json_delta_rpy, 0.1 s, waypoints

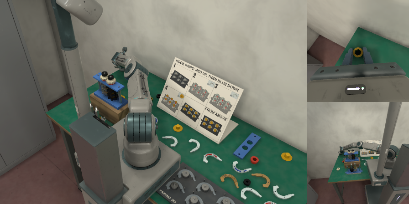R 588 662 838, 56 37 -74, 54 -84 -1, 29. Base. Camera -493 -590 1971, 55 52 -66, 68 -74 -1

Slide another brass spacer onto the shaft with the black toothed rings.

{"arm": {"position": {"x": -0.2, "y": -0.3, "z": -0.2}, "rotation": {"roll": 0.1, "pitch": -0.3, "yaw": 0.0}, "grip": 0.00}}
